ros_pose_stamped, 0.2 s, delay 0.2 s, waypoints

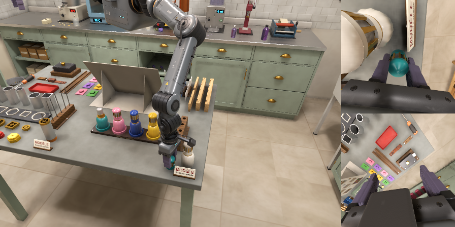R 425 -459 493, 0 0 -100, 0 -100 0, 94. L 326 670 39, -1 0 -100, 96 30 -1, 38. Base. Camera 768 1131 751, -56 -58 -59, -72 69 0
right_pose: {position: {x: 0.4248, y: -0.4589, z: 0.4929}, orientation: {x: 1.000, y: 0.000, z: 0.000, w: 0.000}}
right_gripper: {position: 0.0940}
left_pose: {position: {x: 0.3262, y: 0.6695, z: 0.0388}, orientation: {x: -0.593, y: -0.805, z: 0.002, w: 0.006}}
left_gripper: {position: 0.0379}
base: {forward: 0.0000, left: 0.0000, turn_left: 0.000}

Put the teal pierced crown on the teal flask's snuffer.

right_pose: {position: {x: 0.4249, y: -0.4586, z: 0.4930}, orientation: {x: 1.000, y: 0.000, z: 0.000, w: 0.000}}
left_pose: {position: {x: 0.3268, y: 0.6695, z: 0.0624}, orientation: {x: -0.593, y: -0.805, z: 0.001, w: 0.003}}
left_gripper: {position: 0.0350}
base: {forward: -0.0002, left: 0.0002, turn_left: 0.000}
